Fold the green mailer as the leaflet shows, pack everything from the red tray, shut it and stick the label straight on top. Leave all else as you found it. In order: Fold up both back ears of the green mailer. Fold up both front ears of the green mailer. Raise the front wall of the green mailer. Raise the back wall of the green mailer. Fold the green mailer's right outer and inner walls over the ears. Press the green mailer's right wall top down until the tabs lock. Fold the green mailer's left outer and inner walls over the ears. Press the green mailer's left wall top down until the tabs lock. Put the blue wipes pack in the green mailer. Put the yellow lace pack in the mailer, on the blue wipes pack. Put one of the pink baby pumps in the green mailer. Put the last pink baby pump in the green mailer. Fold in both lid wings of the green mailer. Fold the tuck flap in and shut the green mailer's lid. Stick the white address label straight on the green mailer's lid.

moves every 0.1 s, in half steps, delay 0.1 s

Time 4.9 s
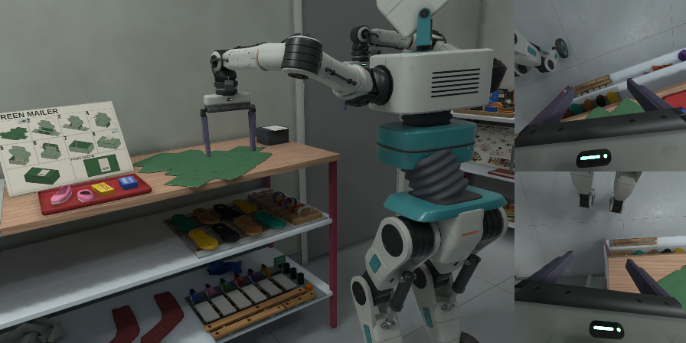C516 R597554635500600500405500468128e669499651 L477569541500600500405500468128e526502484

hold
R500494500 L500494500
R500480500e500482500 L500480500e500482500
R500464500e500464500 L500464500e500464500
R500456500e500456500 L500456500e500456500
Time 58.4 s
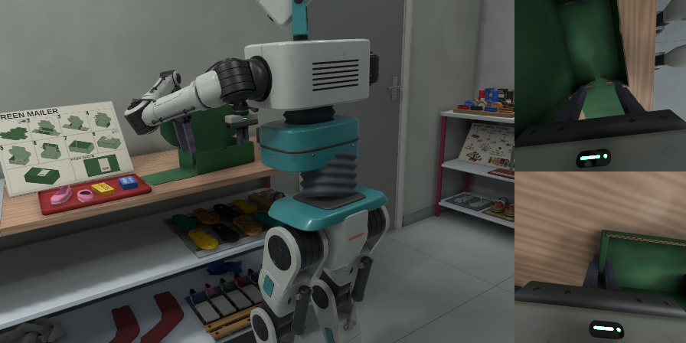C516 R482598645499600502418501442009e555515643 L433582609513599509556500417069e417537532

hold
hold
R501506502500502494500
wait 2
L499506498
L502480499500506506460
L518458508507526517460e493464509
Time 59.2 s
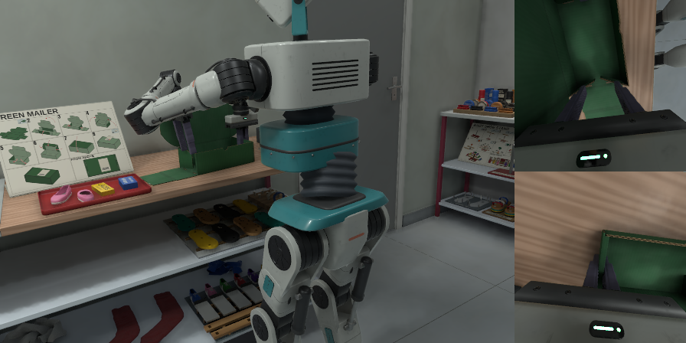C516 R481598645499600502419500442009e555515643 L433581609513599508555499417068e417537532

L537452515513544527460e492452512
L549472519516556534460
L553492519517560536460
L556500520517560536471
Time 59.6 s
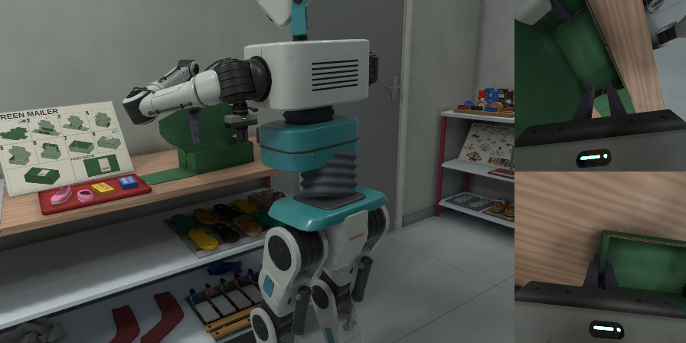C516 R481598645500600502418501443009e555515643 L441574612496599517522517404028e416530534

L557498522519560535500
L559498521516560534500
L559498521516560534500
L559498521519560535500e505492511
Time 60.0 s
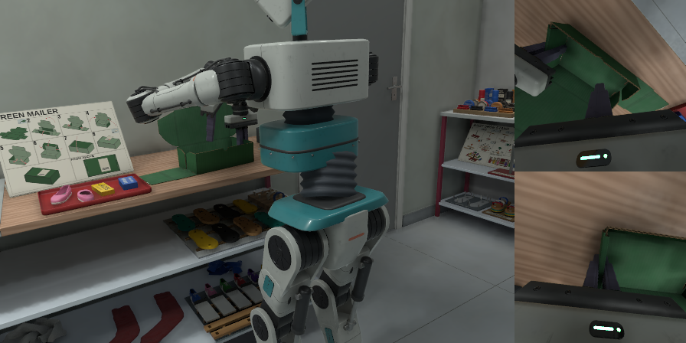C516 R481598645500600502418501443009e555515643 L454573616481592535472529409000e418530538

L561498522519560535500
L563498522517560536500
L564498524516560534500
L567500531516560534500
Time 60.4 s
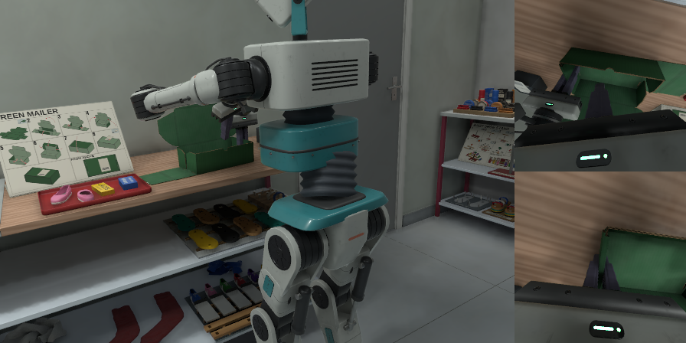C516 R481598645500600502418501443008e555515643 L467572620478579557428526436000e419529541

L569504541519560535500
L571508553518558534500
L567510557515554531500
L549508547512540523500
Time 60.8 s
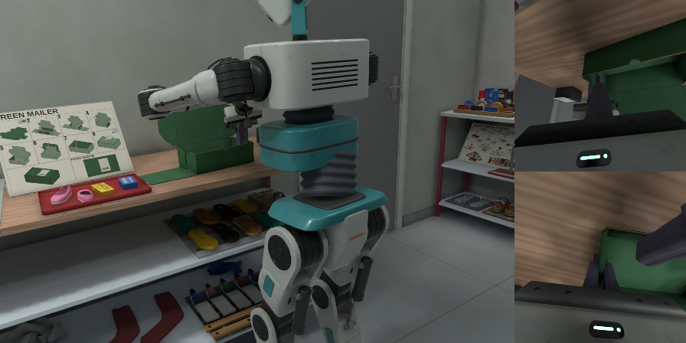C516 R481598645500600502418501443008e555514643 L483573630489566574403509477000e423530545

L532508530508526514500
L512512519
R504506500498502494507 L498520512501504502500
L497524503
